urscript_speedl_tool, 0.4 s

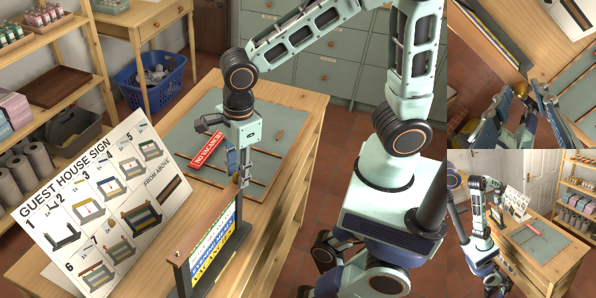R 25 644 637, 0 100 -1, -52 1 85, 38. Base. Camera 860, -1 66 75, 100 1 0

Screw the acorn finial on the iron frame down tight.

speedl(in_tool([0.000, 0.000, 0.000, 0.00, -0.02, -2.02]), a=5)
rq_move(184)
set_base([0.000, 0.000, 0.000])
